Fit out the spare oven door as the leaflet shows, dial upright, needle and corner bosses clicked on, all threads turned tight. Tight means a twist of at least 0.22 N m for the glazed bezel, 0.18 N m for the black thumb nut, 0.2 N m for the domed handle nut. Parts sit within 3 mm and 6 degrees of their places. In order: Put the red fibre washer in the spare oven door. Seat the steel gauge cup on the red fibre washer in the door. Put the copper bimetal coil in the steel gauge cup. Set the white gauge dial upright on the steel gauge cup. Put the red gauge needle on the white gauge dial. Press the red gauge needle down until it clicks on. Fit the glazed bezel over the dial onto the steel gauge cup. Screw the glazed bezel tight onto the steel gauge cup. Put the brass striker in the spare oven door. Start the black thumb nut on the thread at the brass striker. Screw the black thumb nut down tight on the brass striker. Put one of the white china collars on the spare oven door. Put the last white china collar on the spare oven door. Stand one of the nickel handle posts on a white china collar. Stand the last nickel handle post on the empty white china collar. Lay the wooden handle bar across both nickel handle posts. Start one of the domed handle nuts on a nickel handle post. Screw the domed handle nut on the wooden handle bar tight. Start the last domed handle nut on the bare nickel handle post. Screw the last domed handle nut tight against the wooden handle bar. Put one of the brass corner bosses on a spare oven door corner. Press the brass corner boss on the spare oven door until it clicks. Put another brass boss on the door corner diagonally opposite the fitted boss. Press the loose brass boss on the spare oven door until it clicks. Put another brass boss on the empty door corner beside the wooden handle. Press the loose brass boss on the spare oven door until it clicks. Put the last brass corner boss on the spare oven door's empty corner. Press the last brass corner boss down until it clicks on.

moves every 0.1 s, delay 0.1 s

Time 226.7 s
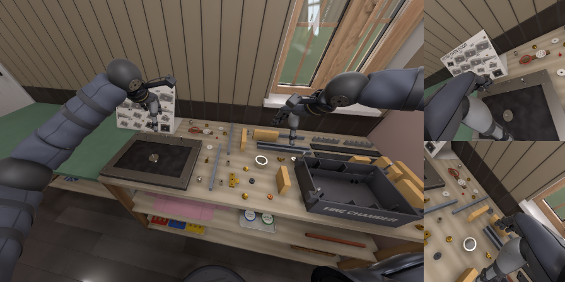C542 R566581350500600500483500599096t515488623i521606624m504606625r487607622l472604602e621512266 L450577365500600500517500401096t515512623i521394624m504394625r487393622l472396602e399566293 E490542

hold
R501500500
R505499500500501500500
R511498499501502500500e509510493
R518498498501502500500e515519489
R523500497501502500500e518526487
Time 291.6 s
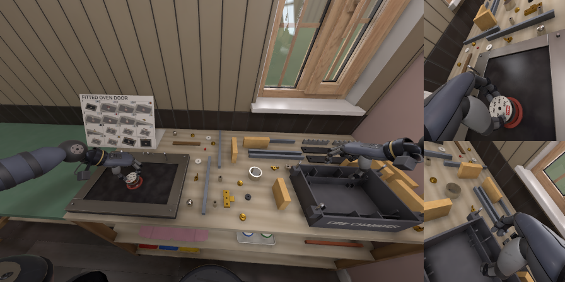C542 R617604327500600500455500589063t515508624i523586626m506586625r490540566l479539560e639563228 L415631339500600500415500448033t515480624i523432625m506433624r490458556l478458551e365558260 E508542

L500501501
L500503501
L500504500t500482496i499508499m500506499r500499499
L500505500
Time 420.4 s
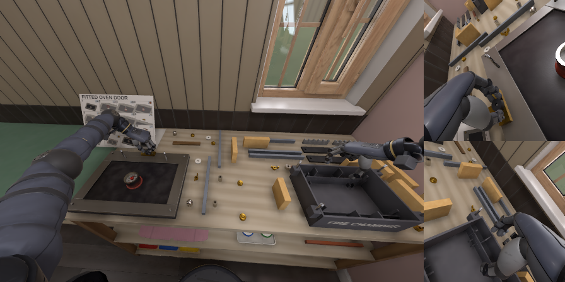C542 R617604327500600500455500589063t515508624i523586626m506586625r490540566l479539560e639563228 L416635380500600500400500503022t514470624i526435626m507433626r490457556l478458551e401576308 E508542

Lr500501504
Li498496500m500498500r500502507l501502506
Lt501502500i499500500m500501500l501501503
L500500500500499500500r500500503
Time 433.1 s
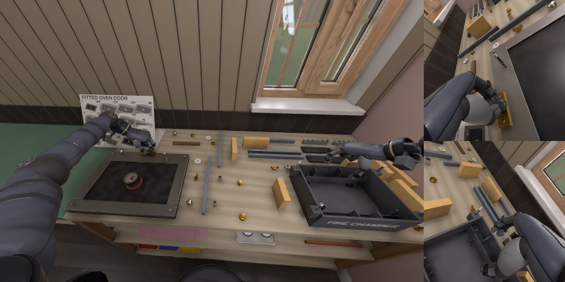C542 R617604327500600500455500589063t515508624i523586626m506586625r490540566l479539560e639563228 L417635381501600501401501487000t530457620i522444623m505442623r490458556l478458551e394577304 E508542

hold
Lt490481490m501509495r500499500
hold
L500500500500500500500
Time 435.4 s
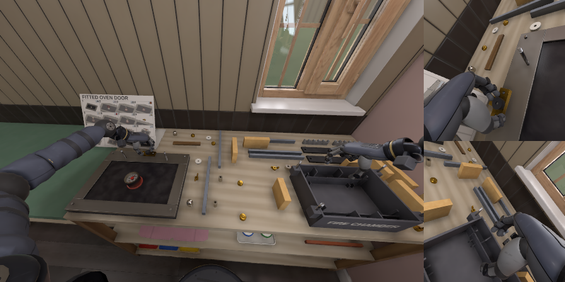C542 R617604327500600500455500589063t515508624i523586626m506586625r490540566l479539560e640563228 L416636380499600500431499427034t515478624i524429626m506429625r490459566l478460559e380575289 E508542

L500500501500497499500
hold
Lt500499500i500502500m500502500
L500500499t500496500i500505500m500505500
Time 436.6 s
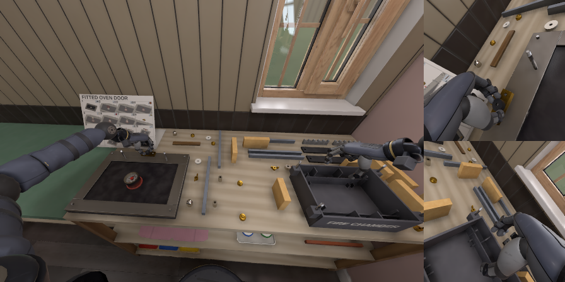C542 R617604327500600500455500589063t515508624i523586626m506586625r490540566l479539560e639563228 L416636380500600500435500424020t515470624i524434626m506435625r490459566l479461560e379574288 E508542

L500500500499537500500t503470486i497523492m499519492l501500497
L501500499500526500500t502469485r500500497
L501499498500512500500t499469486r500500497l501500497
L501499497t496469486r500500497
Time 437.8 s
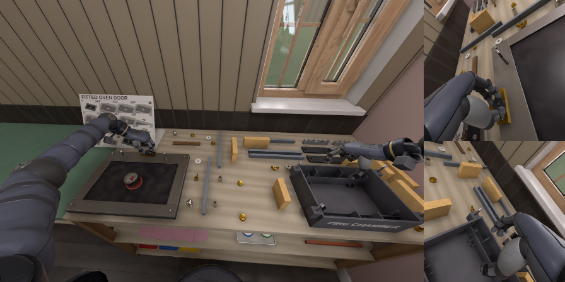C542 R617604327500600500455500589063t515508624i523586626m506586625r490540566l479539560e639563227 L416636380500600501402500481014t521467624i524436626m504440625r490459557l479460552e393578301 E508542

hold
L500500497500511501500t491470485r500498499l500499499
L500500497500524501500
L500500497499523501500t490470486
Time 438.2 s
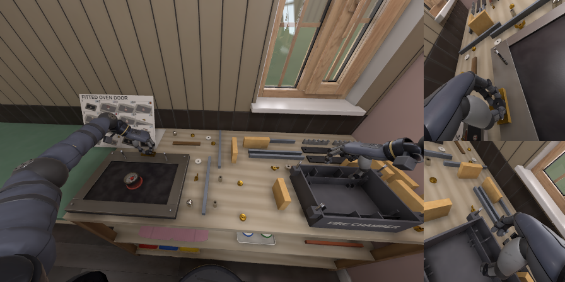C542 R617604327500600500455500589063t515508624i523586626m506586625r490540566l479539560e639563227 L416636381500600501401501483014t521467624i524436626m504440625r490458556l478459551e395578303 E508542

hold
L500499496499504501500t488470486
hold
L500499499500500500500t487470485
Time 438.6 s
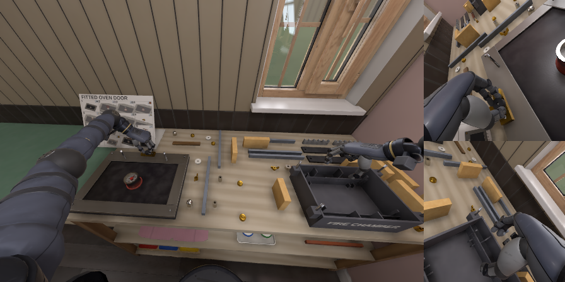C542 R617604327500600500455500589063t515508624i523586626m506586625r490540566l479539560e639563227 L416636381501600501400500506014t522467623i524436626m504441625r490457556l478458550e402576309 E508542

hold
hold
hold
hold
L500500500500500500500
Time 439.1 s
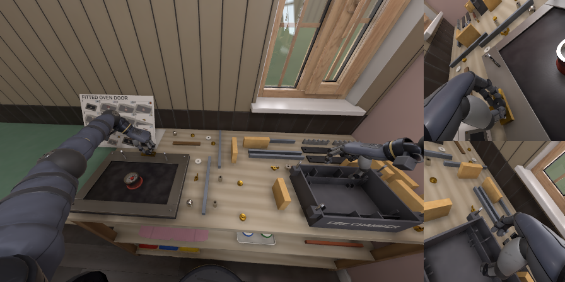C542 R617604327500600500455500589063t515508624i523586626m506586625r490540566l479539560e639563228 L416636381501600502400501505014t521467623i524436626m504441625r490457556l478458550e402577309 E508542

hold
hold
hold
Lt494482494i498513496m501508496
Lt498497499i500502499m500501499
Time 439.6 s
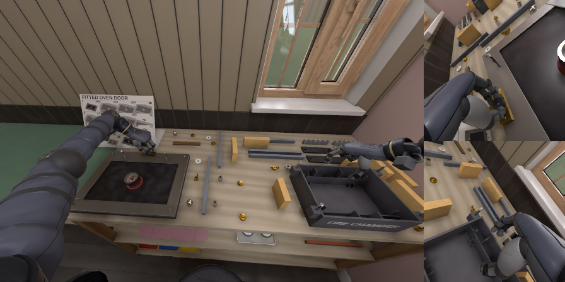C542 R617604327500600500455500589063t515508624i523586626m506586625r490540566l479539560e639563228 L416636381501600502400501504014t521467623i524436626m504441625r490457556l478458550e402577309 E508542

Lt500501500i500499500m500499500
Lt499502500i500498500m500497500
Lt498503500i500497500m500496500
Lt497506500i499495500m500491500r500501501l500501501
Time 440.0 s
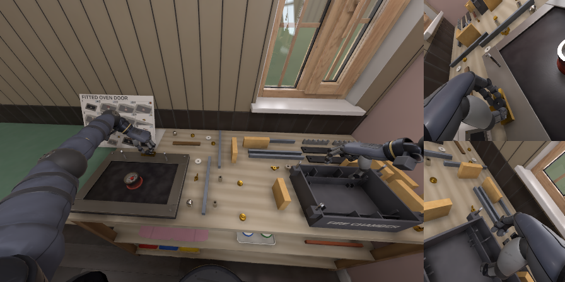C542 R617604327500600500455500589063t515508624i523586626m506586625r490540566l479539560e639563228 L416636381501600502400501505018t523470624i525433626m504440625r490457556l478458550e403577310 E508542

Lt494508500m501489500r500501502l501503503
Lt495506501m502493501r500502506l500501504
Lt495504501r500501504l500501503
Li500499499m501500500r500501507l501500505
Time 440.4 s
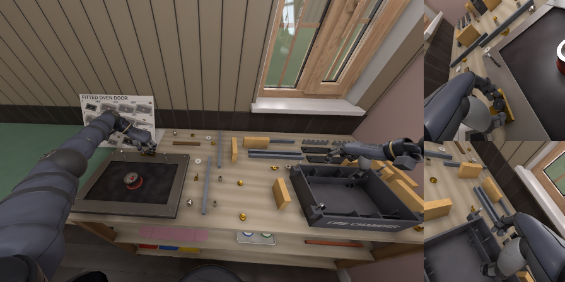C542 R617604327500600500455500589063t515508624i523586626m506586625r490540566l479539560e639563228 L416636381501600501400501505034t517477624i524429626m506429625r490459560l478460554e403577310 E508542

L500498499t498499500r500501505
L500493497499502501500r500501503l501500504
L499489496t500499500r500500502l500500502
L500488498i500501500r500500501
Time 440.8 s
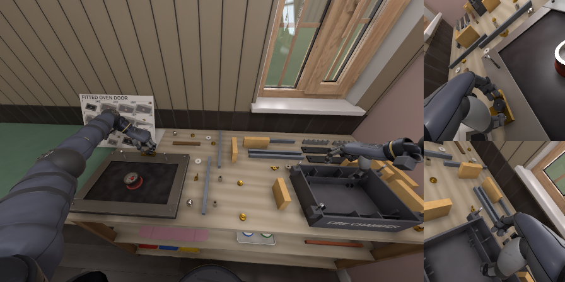C542 R617604327500600500455500589063t515508624i523586626m506586625r490540566l479539560e639563228 L416634380500600501400500507033t515477624i524429625m506429625r490460565l479461559e402576309 E508542

L500491499500501500500
L500495500
hold
hold
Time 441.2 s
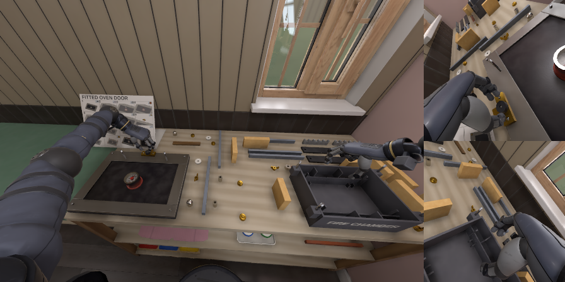C542 R617604327500600500455500589063t515508624i523586626m506586625r490540566l479539560e639563228 L416631380500600501400500508033t515477624i524430625m506429625r490460566l479461559e401575309 E508542

hold
Lt500503501i500496502m500502499
Lt500512502i498486503m499515490
Lt500524501i496474501m499526471
Lt500529498i495472497m500522459
Lt500523497i493480496m501511463
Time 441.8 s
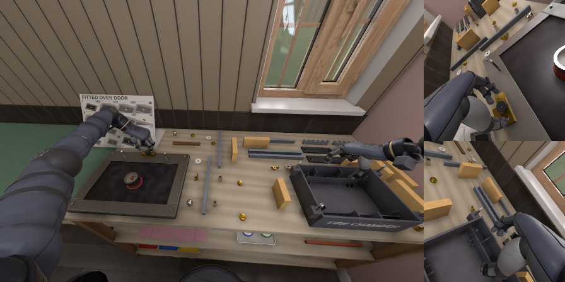C542 R617604327500600500455500589063t515508624i523586626m506586625r490540566l479539560e639563228 L416631380500600501400500508044t515489626i522414628m505446612r490460566l479461559e401575309 E508542

Lm501500481
Lm501500492
hold
L500499500t500494501i500502501m500501498
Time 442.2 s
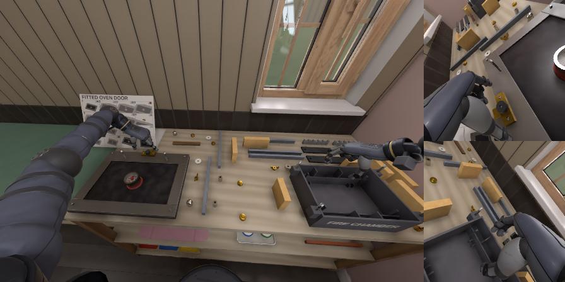C542 R617604327500600500455500589063t515508624i523586626m506586625r490540566l479539560e639563228 L416631380500600501400500508072t515511623i515394624m506455576r490460566l479461559e401575309 E508542

L501491500500499500500t500485502i500510502
L503480500500498500500t500485499i500511502
L515474499500494500500t500488495i500511500
L530474497500489500500t500491489
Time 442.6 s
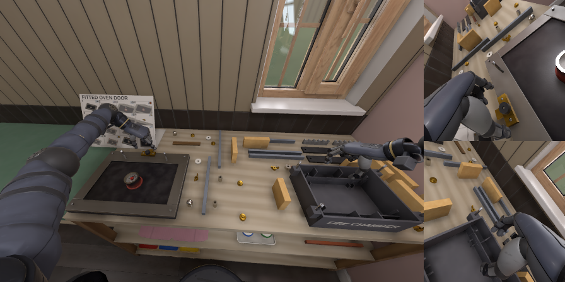C542 R617604327500600500455500589063t515508624i523586626m506586625r490540566l479539560e639563228 L417627380500600501400500506053t515499625i515406627m506456574r490460566l479461559e399574308 E508542

L542480495500485500500t501489484i500502497
L548486495500483500500t500494490i500507488e485499487
L549493495499483499500t501494492i501511482e491499492
L547496496500482499500t500497497i501510485
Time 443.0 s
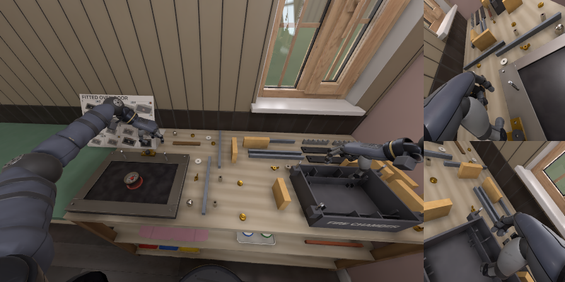C542 R617604327500600500455500589063t515508624i523586626m506586625r490540566l479539560e639563228 L433619379499600501401499486036t516486610i515414623m506456574r490460566l479461559e392573302 E508542

L545499496500482499500t500493498i500504503m500500499r500500499
L544500496500482499500t500499499i500499500m500501500r499500500
L544503496500482500500t501495499i501505496m500500499r500500499
L543506496500482500500t501488497i502515490m500500497r500500497l500500498
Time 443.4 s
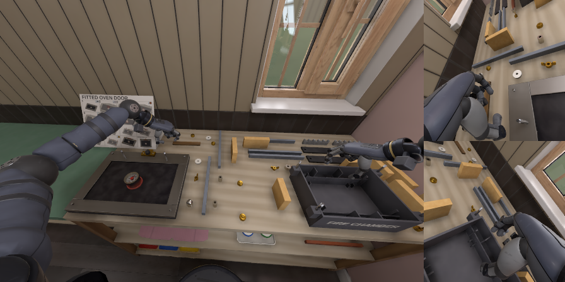C542 R617604327500600500455500589063t515508624i523586626m506586625r490540566l479539560e639563228 L453618377500600500408500461026t516480607i516422614m506457574r490460566l479461559e391574301 E508542

L543510496500482499500t502481494i503519490m500500497l501500497
L543515496500482499500t499506501i499495501m500500502r500500501l500500501
L540524496500482500500t499513503m500500502l500500502e517509511
L535533496500482500500i498487504m500500502e518514509
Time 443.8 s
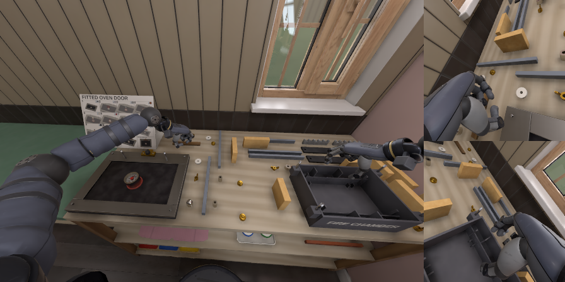C542 R617604327500600500455500589063t515508624i523586626m506586625r490540566l479539560e639563228 L469621375500600500419500441005t517467603i519438603m506457571r490460563l479461557e396577305 E508542

L526539497500484500500m500500501r500500501e517518506
L515541498500486500500e514519502
L506534500500491500500
L502526500501495499500
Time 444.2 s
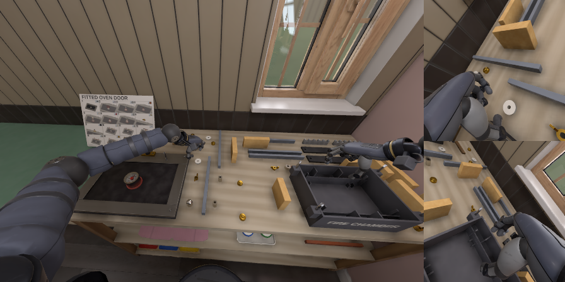C542 R617604327500600500455500589063t515508624i523586626m506586625r490540566l479539560e639563228 L483638373499600500438499422027t516482607i516424608m506457574r490460566l478461559e403583307 E508542

L500515500
hold
hold
hold
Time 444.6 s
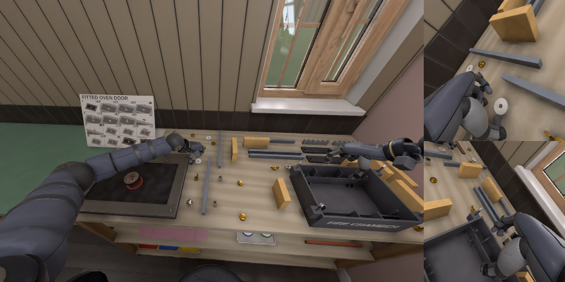C542 R617604327500600500455500589063t515508624i523586626m506586625r490540566l479539560e639563228 L483645373500600500442501419027t516482607i516424608m506457574r490460566l478461559e404587307 E508542

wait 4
L500507499
L500514499
L500517499
L500514500
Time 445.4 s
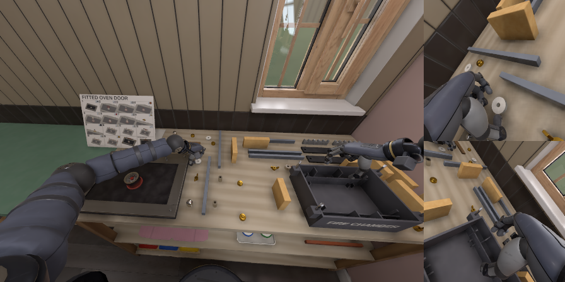C542 R617604327500600500455500589063t515508624i523586626m506586625r490540566l479539560e639563228 L483648373500600500442500419027t516482607i516424608m506457574r490460566l478461559e405588306 E508542

L500509500
hold
hold
hold
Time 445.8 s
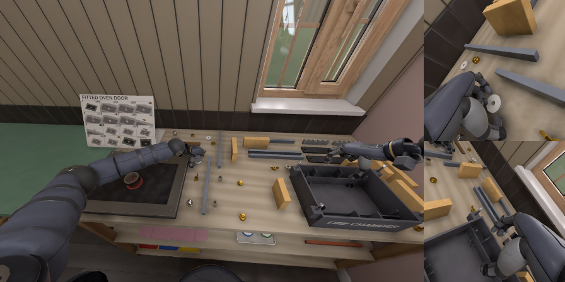C542 R617604327500600500455500589063t515508624i523586626m506586625r490540566l479539560e639563228 L483652373500600501441501419027t516482607i516424607m506457574r490460566l478461559e405590306 E508542

Li500499500
L500501500
hold
L501501500
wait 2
Li499499501
Lt501495500i500505501
hold
Li501505500
Lt500498500i500505500
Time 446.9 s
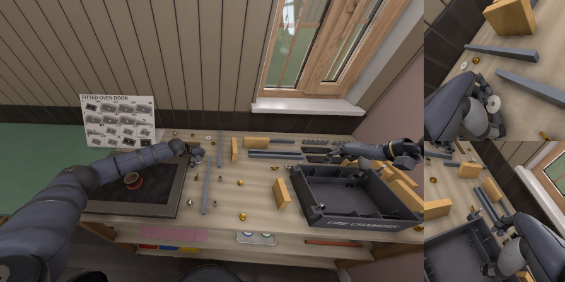C542 R617604327500600500455500589063t515508624i523586626m506586625r490540566l479539560e639563228 L484652373500600501441501419021t517478607i517428608m506457574r490460566l478461559e406590306 E508542

Li501505500
Lt500501500i501505500
Lt500504500i501505500
Lt500500499i500501500
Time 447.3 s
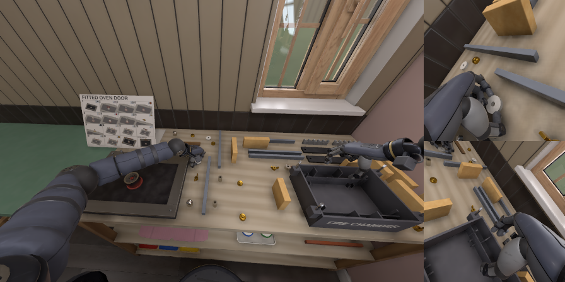C542 R617604327500600500455500589063t515508624i523586626m506586625r490540566l479539560e639563228 L484652373500600501441501419018t517478607i518433607m506457574r490460566l478461559e406590306 E508542

Lt500496499i500501499m500500498r500500499l501500499
Lt500494499i500502499m500500497r500500497l501500497
Li500503499m500500497
Li501505499m500500497r500500497l501500497
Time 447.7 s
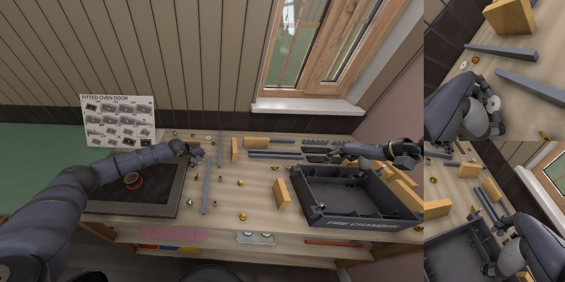C542 R617604327500600500455500589063t515508624i523586626m506586625r490540566l479539560e639563228 L484652373500600500441501419016t517476606i517433607m506457572r490460564l479461558e406590306 E508542

L499494500t501497499m500500497r500500497l500500498
L499484500t500497499m500500497l500500498
L497470500500499500500m500500497r500500497l500500498
L493459500
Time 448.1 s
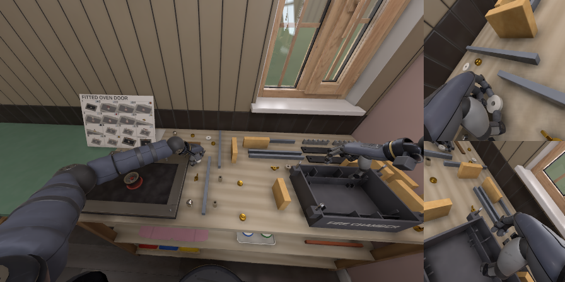C542 R617604327500600500455500589063t515508624i523586626m506586625r490540566l479539560e639563228 L483648373500600500442500419016t517475607i518433608m506457568r490460561l479461555e405589306 E508542

L486453500500499500500m500500497r500499497l500499498e485476501
L478453500499499500500
L469458500499498500500m500500497l500499498
L461465500m500499498r500499499
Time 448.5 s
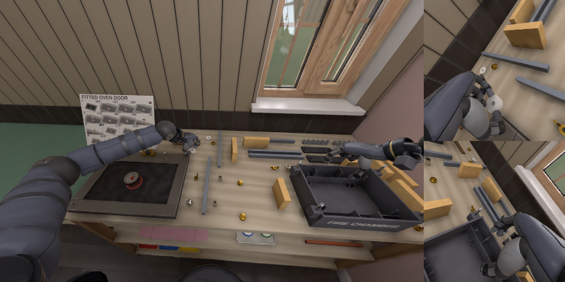C542 R617604327500600500455500589063t515508624i523586626m506586625r490540566l479539560e639563228 L478630373500600500443500418015t517475607i518433608m506457565r490459558l479460553e398580306 E508542

L454473500500498500500
L451479500500498500500
L449486500500498500500m500499499r499499499l500499499
L448490501500498500500
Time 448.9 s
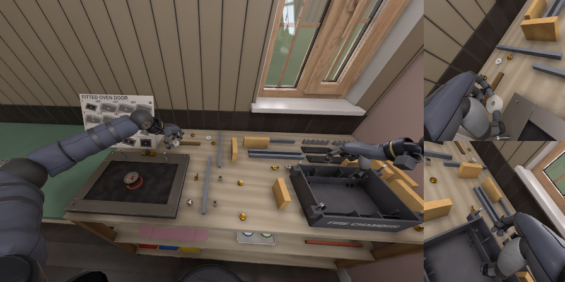C542 R617604327500600500455500589063t515508624i523586626m506586625r490540566l479539560e639563228 L456617373500600500446501416016t517475607i518433608m506456563r490459557l478459551e387573298 E508542

L446494500499498500500
L446497500499498500500
L446500500500498501500e484489478
L446501500500498501500
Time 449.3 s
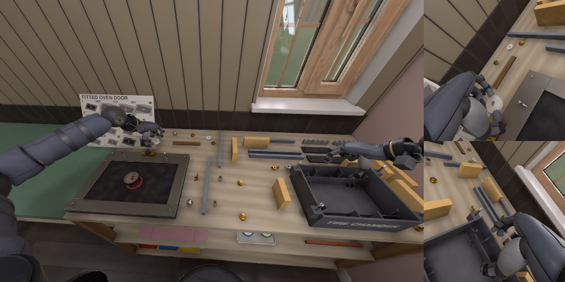C542 R617604327500600500455500589063t515508624i523586626m506586625r490540566l479539560e639563228 L433615374500600500448500414016t517475607i518433608m506455563r490458556l478458551e378569288 E508542

L446502500500498500500
L447503500500498500500
L447505500500498500500
L447508500
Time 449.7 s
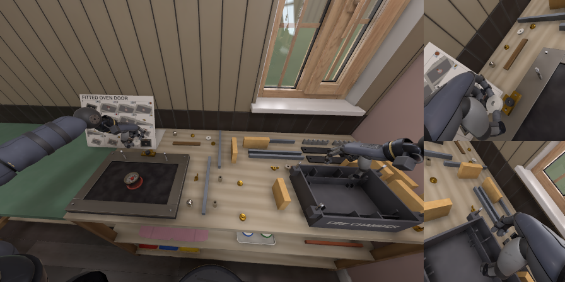C542 R617604327500600500455500589063t515508624i523586626m506586625r490540566l479539560e639563228 L410616374500600500451500413016t517475607i518433608m506455563r490458556l478458551e373566279 E508542

L451512500500499500500
L459517500500499501500
L471520500500499501500
L485521500500499500500
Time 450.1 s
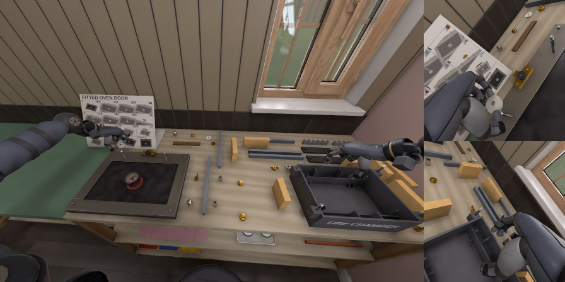C542 R617604327500600500455500589063t515508624i523586626m506586625r490540566l479539560e639563228 L391622374500600500452500412016t517475607i518433608m506455563r490458556l478458551e371566276 E508542

L495516500
L499507500
hold
L501500500
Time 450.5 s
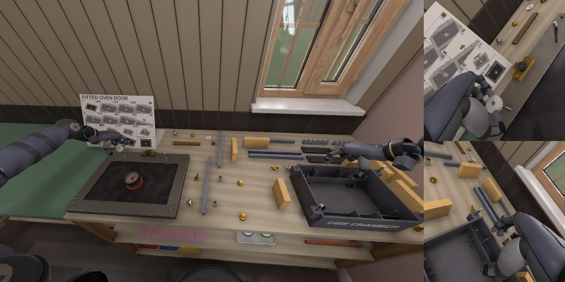C542 R617604327500600500455500589063t515508624i523586626m506586625r490540566l479539560e639563228 L388628374500600500453500412016t517475607i518433608m506455563r490458556l478458551e371568276 E508542

hold
hold
L501500501
L502502501
L501504500
